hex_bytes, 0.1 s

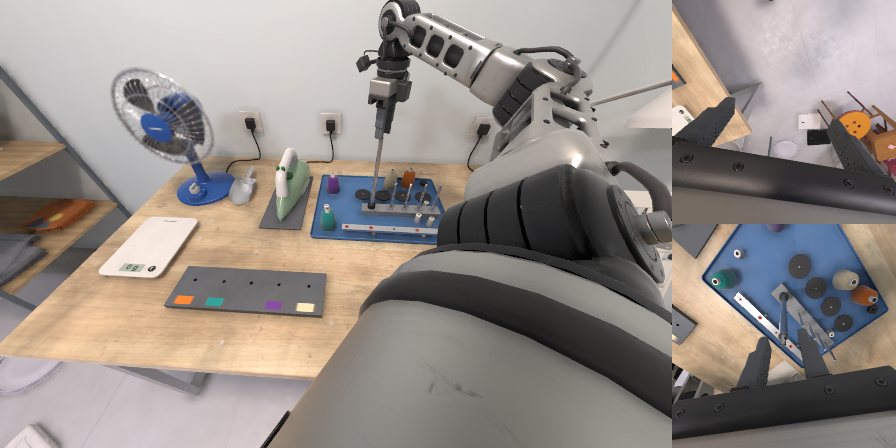R 121 238 574, 0 100 0, 56 0 83, 33. L -510 124 -139, 0 100 0, -63 0 -78, 110. Base. Head -51 45. Camera 520, 0 71 71, 100 0 0

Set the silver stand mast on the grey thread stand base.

8078008B2800800800B39800800800800800800000800800800800800
